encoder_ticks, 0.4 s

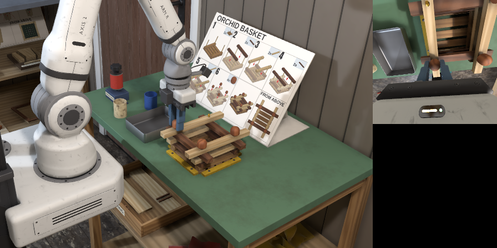R joints 2 12 140 0 28 0, 383 -13 93, -1 0 -100, -3 -100 0, 25. Torso joints 492. Base. Camera -320 -975 828, 52 68 -53, 81 -59 3
2073,2184,3644,2045,2372,2044,25,492,0,0,2048

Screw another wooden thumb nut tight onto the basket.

2073,2185,3643,2044,2367,2691,0,492,0,0,2048
